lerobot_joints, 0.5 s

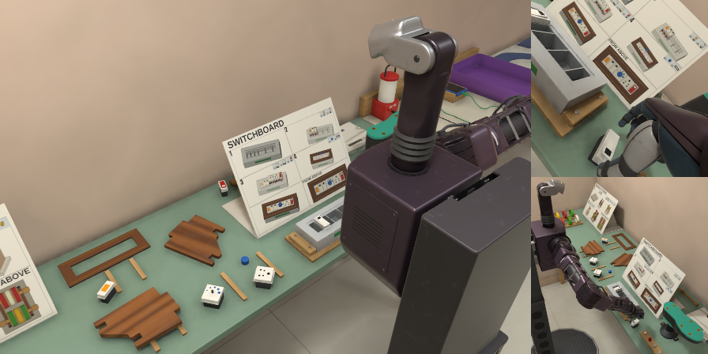R joints 57 92 -102 111 40 -14 41, 355 -381 836, 0 0 -100, 97 23 0, 37, tips 13 5 105, 13 74 105, 5 36 62, -8 34 56, -18 33 50. Torso joints 699. Base. Camera -311 535 1713, 66 -45 -60, -58 -81 -2
{"j1.pos": 57.0, "j2.pos": 91.9, "j3.pos": -101.9, "j4.pos": 110.7, "j5.pos": 40.0, "j6.pos": -13.9, "j7.pos": 40.8, "grip.pos": 46, "thumb_x.pos": 12.7, "thumb_y.pos": 5.1, "thumb_z.pos": 104.8, "index_x.pos": 12.5, "index_y.pos": 73.5, "index_z.pos": 105.4, "middle_x.pos": 5.2, "middle_y.pos": 36.4, "middle_z.pos": 62.3, "ring_x.pos": -8.3, "ring_y.pos": 34.0, "ring_z.pos": 55.6, "little_x.pos": -18.2, "little_y.pos": 33.3, "little_z.pos": 50.1, "t1.pos": 698.5, "forward.pos": 0.0, "left.pos": 0.0, "turn_left.pos": 0.0}

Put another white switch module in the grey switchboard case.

{"j1.pos": 56.0, "j2.pos": 89.7, "j3.pos": -103.6, "j4.pos": 108.0, "j5.pos": 31.1, "j6.pos": -11.8, "j7.pos": 49.5, "grip.pos": 25, "thumb_x.pos": 12.7, "thumb_y.pos": 16.1, "thumb_z.pos": 104.8, "index_x.pos": 12.5, "index_y.pos": 60.4, "index_z.pos": 105.4, "middle_x.pos": 5.3, "middle_y.pos": 36.7, "middle_z.pos": 62.0, "ring_x.pos": -8.4, "ring_y.pos": 33.3, "ring_z.pos": 55.0, "little_x.pos": -17.7, "little_y.pos": 33.4, "little_z.pos": 49.4, "t1.pos": 698.6, "forward.pos": 0.0, "left.pos": 0.0, "turn_left.pos": 0.0}
